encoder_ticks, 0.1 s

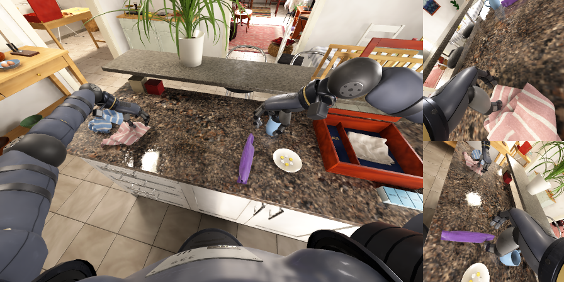R joints 117 76 -105 131 94 -58 13, 422 -218 213, -1 1 -100, 73 68 0, 43, tips 15 18 124, 24 77 125, 6 76 125, -10 41 66, -21 39 60. L joints 73 32 -68 33 109 -78 -83, 668 303 37, 0 -1 -100, -24 97 -1, 40, tips 15 -19 124, 24 -74 125, 6 -74 126, -10 -40 66, -22 -39 59. Torso joints 752. Base. Head -6 52. Camera 125 -8 546, 62 -6 -78, -10 -100 0
3380,2912,848,3533,3123,1391,2198,43,15,18,124,24,77,125,6,76,125,-10,41,66,-21,39,60,2881,2413,1272,2418,3294,1158,1102,40,15,-19,124,24,-74,125,6,-74,126,-10,-40,66,-22,-39,59,752,0,0,2048,1983,2636

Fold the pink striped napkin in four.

3380,2912,848,3533,3123,1391,2198,44,15,18,124,24,77,125,6,76,125,-10,41,66,-21,40,59,2876,2407,1274,2406,3293,1160,1092,40,15,-19,124,24,-74,125,6,-74,126,-10,-40,66,-21,-39,59,752,0,0,2048,1984,2636
